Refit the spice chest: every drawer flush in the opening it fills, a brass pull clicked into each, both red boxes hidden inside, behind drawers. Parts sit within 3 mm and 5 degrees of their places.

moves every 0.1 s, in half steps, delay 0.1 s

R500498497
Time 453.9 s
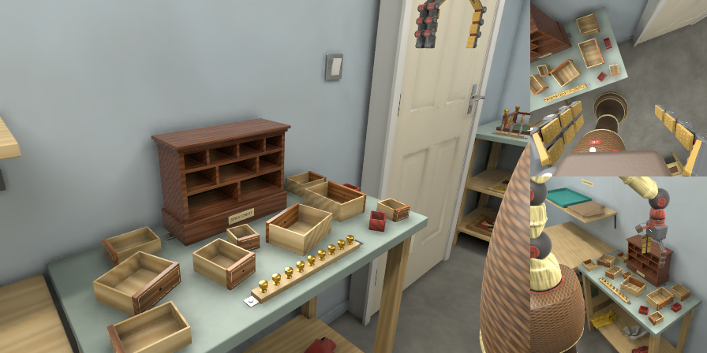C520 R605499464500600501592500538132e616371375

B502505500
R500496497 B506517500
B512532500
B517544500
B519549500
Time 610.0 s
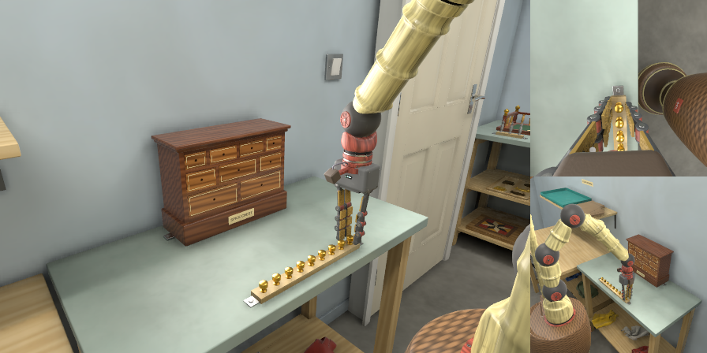C520 R552603435501600500564500423023e580457369

hold
hold
R502484499
R502470499504500502500
R496450505520502510500
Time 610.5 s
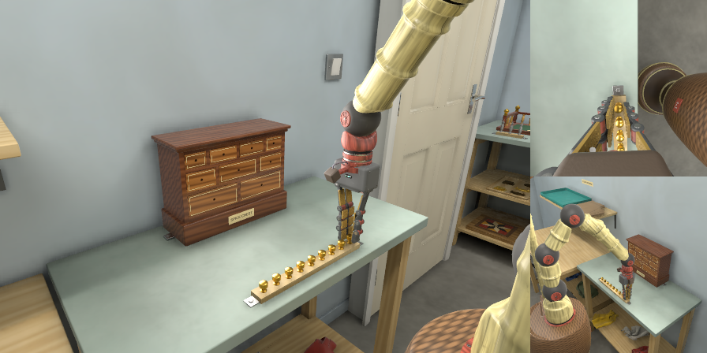C520 R552601435500600500564500423016e580456368

R491440512539506518500
R483432520550508523500
R473432528551506524500
R463434540549504526500
R458438547546504525500
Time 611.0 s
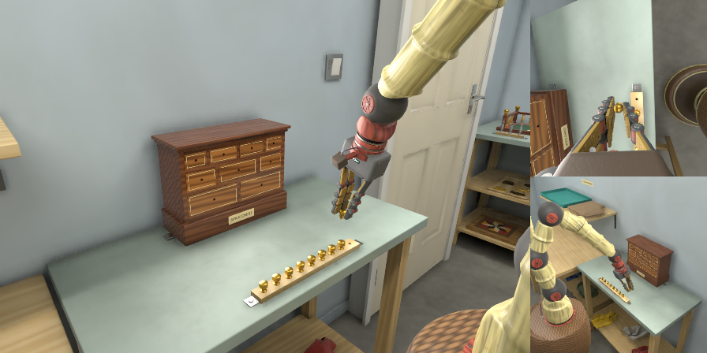C520 R547586440485592535557537427016e588451347

R466452538536504521500
R475466524525502516500
R480476517517500512500
R483478518516500511500
R484478519516500511500
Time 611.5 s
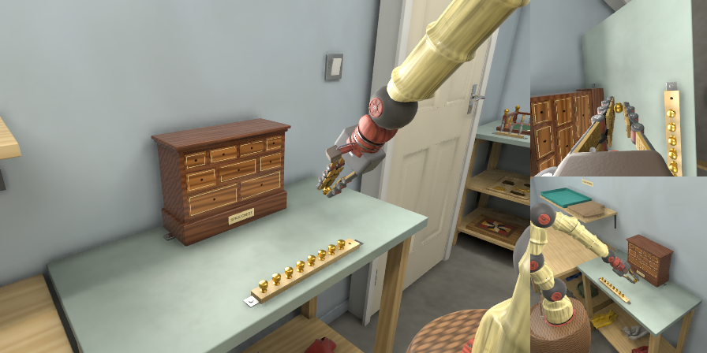C520 R539576448473578557548562438016e592451339

R484478519517500510500
R480474523520500513500
R475472526521500514500
R470470530523500518500
R468470531526500518500
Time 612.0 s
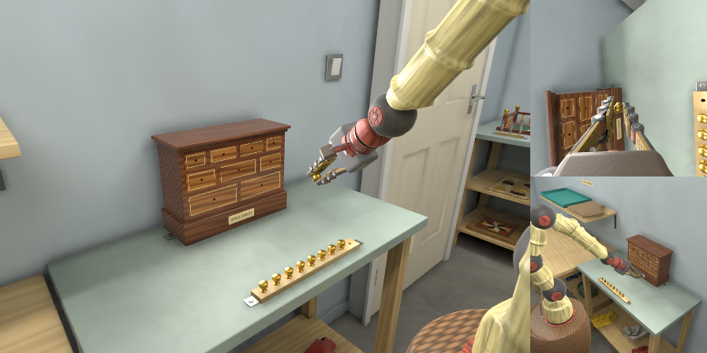C520 R533571454466564569541576449016e592453339

R460466543534496525500
R450460553540492530500
R446462558542486536500
R448466554543482540500
R456474548541478542500
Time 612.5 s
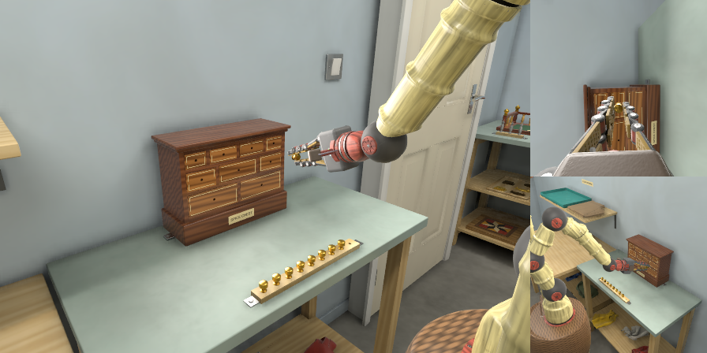C520 R521563466449531580521595477016e586458350

R463480540538480541500
R476490528526486528500
R486496515
R494494509
hold
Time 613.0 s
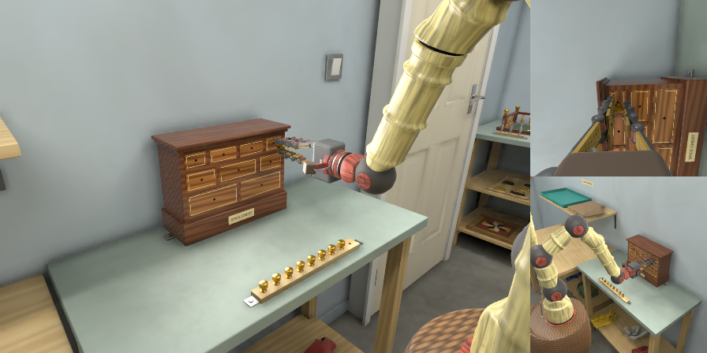C520 R514560474436500577500600500016e579469371

R500498503
hold
hold
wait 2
R503496500501500502500
R501496504502498506500
